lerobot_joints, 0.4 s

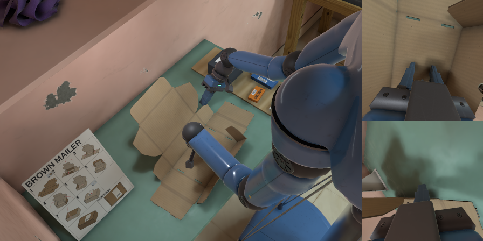R joints 9 24 46 41 -68 -5, 585 -160 43, 21 58 -78, -26 -74 -62, 0. L joints -20 8 73 14 -76 -72, 448 30 18, 1 -24 -97, -100 -3 0, 40. Torso joints 814. Base. Camera 23 555 1195, 41 -41 -81, -80 -60 -10
{"right_j1.pos": 9.2, "right_j2.pos": 24.0, "right_j3.pos": 45.7, "right_j4.pos": 41.1, "right_j5.pos": -68.0, "right_j6.pos": -4.8, "right_grip.pos": 0, "left_j1.pos": -19.6, "left_j2.pos": 7.5, "left_j3.pos": 72.8, "left_j4.pos": 13.6, "left_j5.pos": -75.6, "left_j6.pos": -71.7, "left_grip.pos": 43, "t1.pos": 813.9, "forward.pos": 0.0, "left.pos": 0.0, "turn_left.pos": 0.0}

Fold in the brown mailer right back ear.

{"right_j1.pos": 7.8, "right_j2.pos": 12.9, "right_j3.pos": 62.5, "right_j4.pos": 43.2, "right_j5.pos": -76.0, "right_j6.pos": -5.9, "right_grip.pos": 0, "left_j1.pos": -19.3, "left_j2.pos": 8.1, "left_j3.pos": 69.9, "left_j4.pos": 13.9, "left_j5.pos": -73.3, "left_j6.pos": -72.6, "left_grip.pos": 43, "t1.pos": 812.9, "forward.pos": -0.2, "left.pos": 0.1, "turn_left.pos": 0.0}
